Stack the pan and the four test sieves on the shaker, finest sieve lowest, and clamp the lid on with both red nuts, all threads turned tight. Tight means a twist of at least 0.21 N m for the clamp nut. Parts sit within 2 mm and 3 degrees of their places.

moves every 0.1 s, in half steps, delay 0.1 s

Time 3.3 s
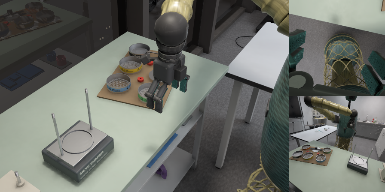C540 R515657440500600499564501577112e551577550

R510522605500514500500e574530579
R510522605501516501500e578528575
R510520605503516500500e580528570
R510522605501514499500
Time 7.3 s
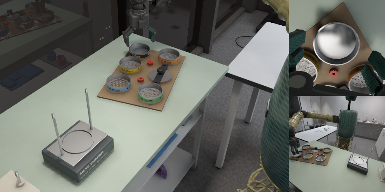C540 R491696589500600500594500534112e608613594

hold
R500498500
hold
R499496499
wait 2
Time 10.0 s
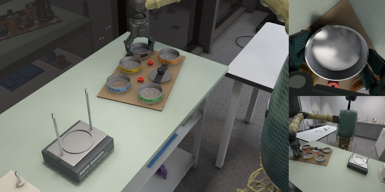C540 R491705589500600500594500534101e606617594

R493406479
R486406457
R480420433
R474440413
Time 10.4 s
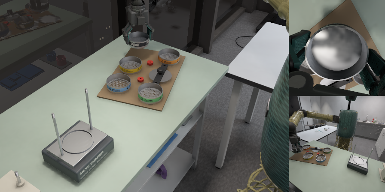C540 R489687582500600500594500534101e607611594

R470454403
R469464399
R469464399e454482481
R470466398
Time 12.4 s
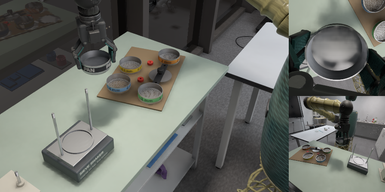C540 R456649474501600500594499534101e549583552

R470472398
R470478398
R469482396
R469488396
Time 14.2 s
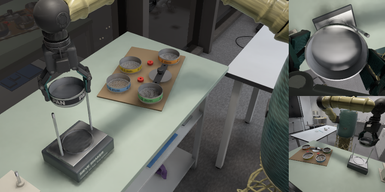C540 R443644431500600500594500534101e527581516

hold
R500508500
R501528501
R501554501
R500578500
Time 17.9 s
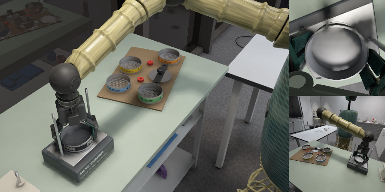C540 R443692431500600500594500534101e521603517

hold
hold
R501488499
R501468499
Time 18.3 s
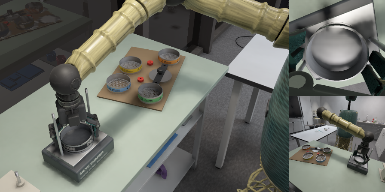C540 R443692431500600500594500534112e521603517

R500440500
R500412500
R500396500
R500392500
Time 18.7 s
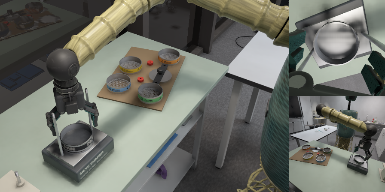C540 R443677431499600500594501534112e522597518

R500392500
R500392500
R503394506
R507396518
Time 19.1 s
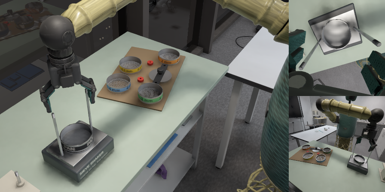C540 R443654431499600500594501534112e526586517

R512416544
R523450575
R528482595
R528506604
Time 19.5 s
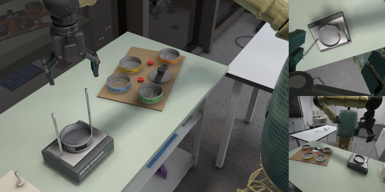C540 R447638444499600500594501534112e533578524

R530520602500500497500
R530528599
R530534599
R530538599
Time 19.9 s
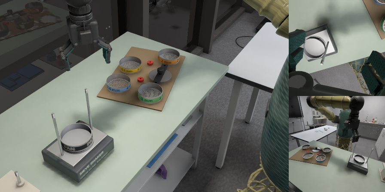C540 R454643466500600500594500534112e543580542

R528540595
R528542595
R528542595
R528540595
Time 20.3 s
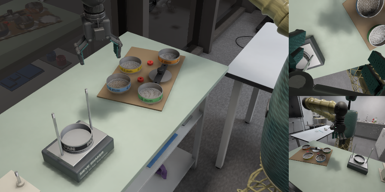C540 R460652487500600500594500534112e554585557

R528542595500500500500
R528542592
R528542592
R528542595
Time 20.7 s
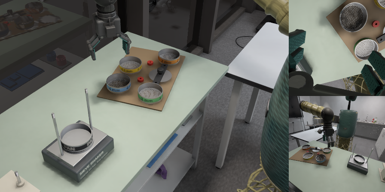C540 R466661508500600499594501534112e566590570

R528542595e556532546
R527542594e552536542
R528542595
R528542595
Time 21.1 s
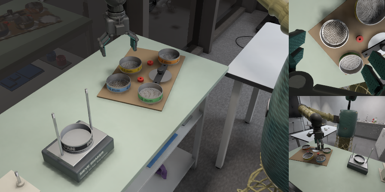C540 R472671529500600500594500534112e578597579

R528540595
R528542592
R527552585
R522566574
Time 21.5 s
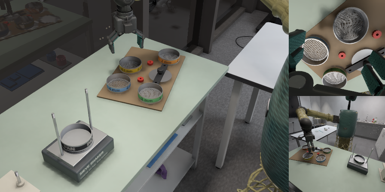C540 R479681550500600500594500534112e589603587

R513570551
R508562526
R503540506
R501516499
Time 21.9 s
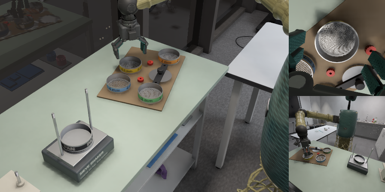C540 R481695559500600500594500534112e594609589

hold
hold
hold
hold
hold
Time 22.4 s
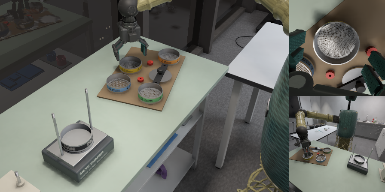C540 R482696559500600500594500534112e594610590

R499498499
hold
R499498499
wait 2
R501516499e499512501
R501532499e496520501
R500542500
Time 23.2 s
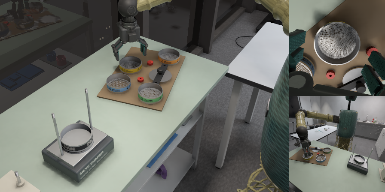C540 R481697559500600500594500534112e593611590

R499540499
R500536497
R501530499
R500516500
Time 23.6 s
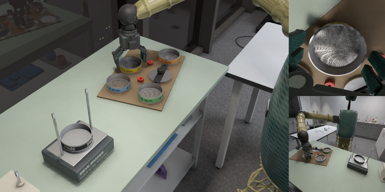C540 R481706559500600500594500534112e592615589

hold
hold
R501498499500500500483
hold
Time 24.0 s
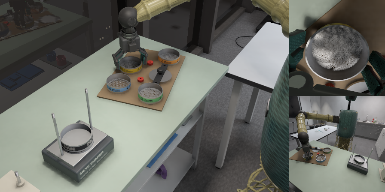C540 R481708559500600500594500534112e592615589

hold
hold
hold
R499500499500500500492
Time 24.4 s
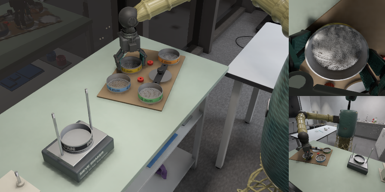C540 R481708559500600500594500534101e592615589

hold
hold
R500480497
R500458497
R499428493
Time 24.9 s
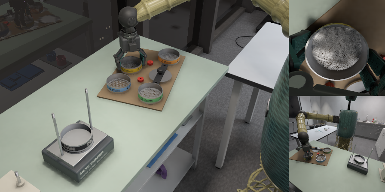C540 R481707559500600500594500534101e592615589

R497408483
R489406463
R482414442e478468486
R477432422
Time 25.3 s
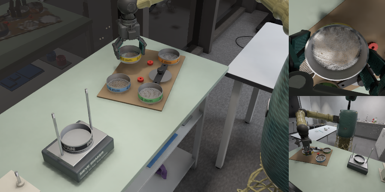C540 R480689555500600500594500534101e593607589

R473446412
R472452405
R473456406
R473456406
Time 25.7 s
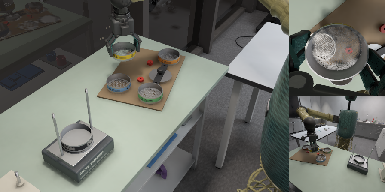C540 R475677537500600500594500534101e584601583

R473456406
R472456405e447478463
R472456405
R473458406
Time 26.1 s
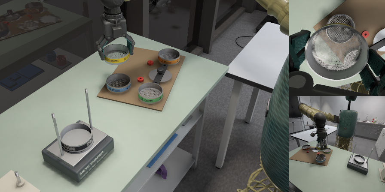C540 R469667517500600500594500534101e572595575

R473456406
R473456406
R473456406
R473458406
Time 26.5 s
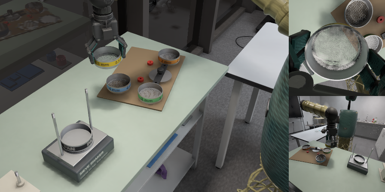C540 R463658497500600500594500534101e560588565

R473458406
R472460405
R473462403
R472468402e450486431
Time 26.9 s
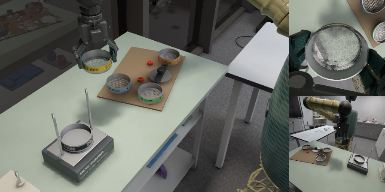C540 R457649476500600500594500534101e549583551

R472474402e450490429
R472482399e450492426
R470488398e450496423
R472494399
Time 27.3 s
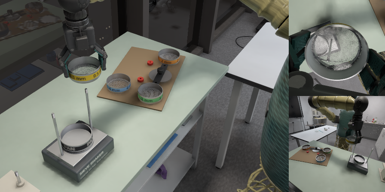C540 R450643454501600500594500534101e538580535

R473500403
R477506425
R485512450
R495508477
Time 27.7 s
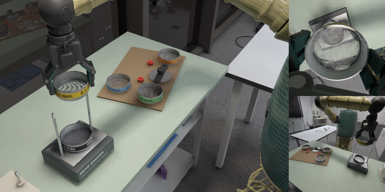C540 R444643434501600500594499534101e529580519

R499502496
hold
hold
R500516497
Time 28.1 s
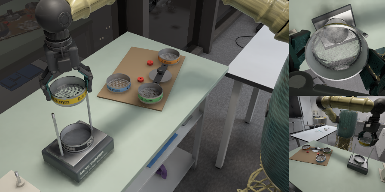C540 R444644432500600499594500534101e528581517

R500538497
R500564500
R500582500
R500592500
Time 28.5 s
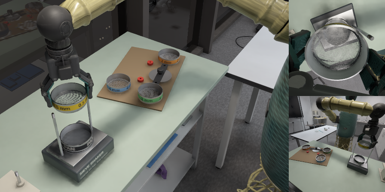C540 R443652431500600500594500534101e526584517

R500592500
R500590500501500501500
R501584499
R501564499
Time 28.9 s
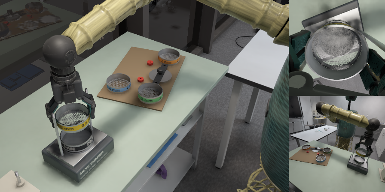C540 R443673431500600500594500534101e523594518

R501544499
R501526499
R501520499
hold
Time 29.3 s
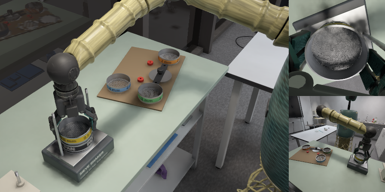C540 R443684431500600500594500534101e522599518

R500502500
R500500500
hold
hold
hold
R500500500500500500511
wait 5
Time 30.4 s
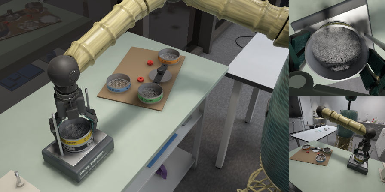C540 R443685431500600500594500534101e521600517

hold
hold
R500490500
R500472500
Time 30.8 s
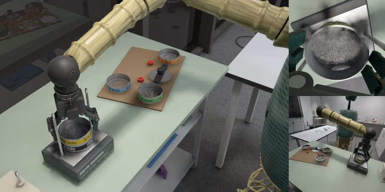C540 R443685431500600500594500534112e521600517

R501444499
R501420499
R499402499
R499398499
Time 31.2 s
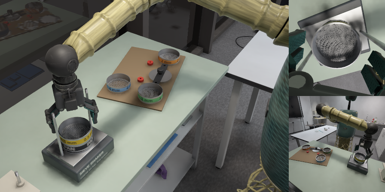C540 R443674431500600500594500534112e523594518

R501398501
R506398506
R517408523
R536430549
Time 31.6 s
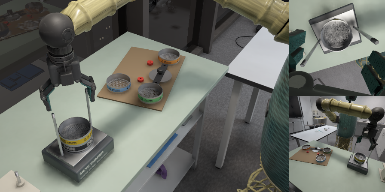C540 R444652431500600500594500534112e527584517

R553462569
R561490577
R561514577
R560530576
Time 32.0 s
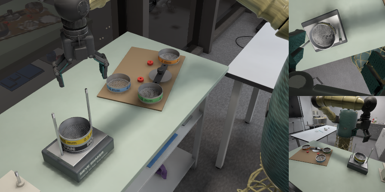C540 R454642445499600500594501534112e537578531

R558540577
R558544577
R558546574
R557548570
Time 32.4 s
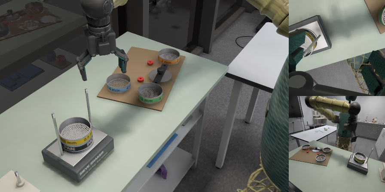C540 R467650461499600500594501534112e548580549

R556552571500500497500
R556552571
R554552570
R556552569
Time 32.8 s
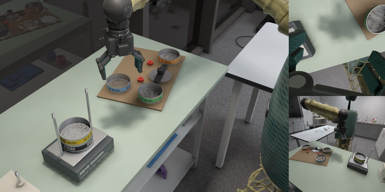C540 R479661477500600500594500534112e560586563

R554550570
R554550570e564536555
R554552570
R554554570
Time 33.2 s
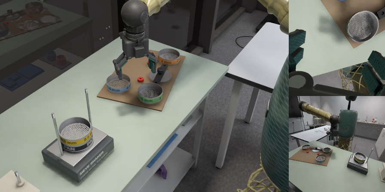C540 R491672493500600500594500534112e574592576

R549560561
R542572549
R526574533
R514562517
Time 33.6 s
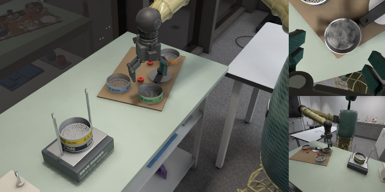C540 R502686506500600500594500534112e587600585

R506538506
R501516499
hold
hold
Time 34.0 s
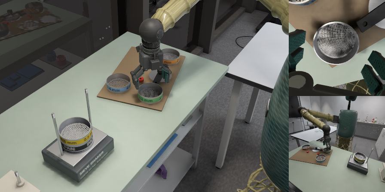C540 R504696509500600500594500534112e588604586

hold
R499514499e496516501
R499532499
R499542499
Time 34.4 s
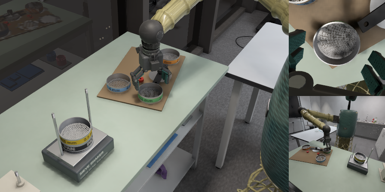C540 R503698508500600500594500534112e588605586

R499542499
R499536499
R501530499
hold
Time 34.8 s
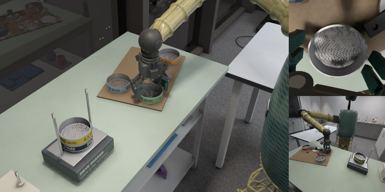C540 R503706508500600500594500534112e585609586

R500504500
hold
R501500499500500500483
hold
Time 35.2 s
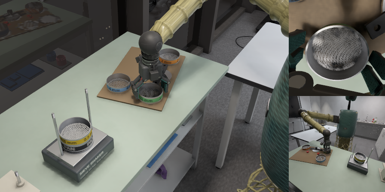C540 R503708508500600500594500534112e585610586

hold
hold
hold
R499500499500500500492
hold
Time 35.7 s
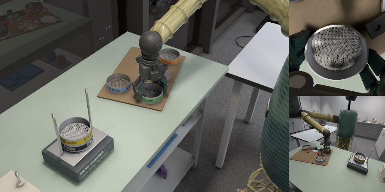C540 R503708508500600500594500534101e585610586

hold
R499480499
R499456499
R497424494
R493404487500500500500e511460497
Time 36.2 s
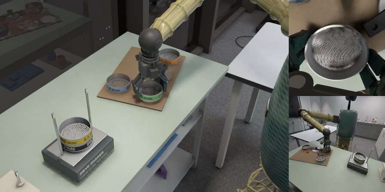C540 R503704508500600500594500534101e586608586

R481398474e493458487
R469404463e471458476
R458412449
R453422437
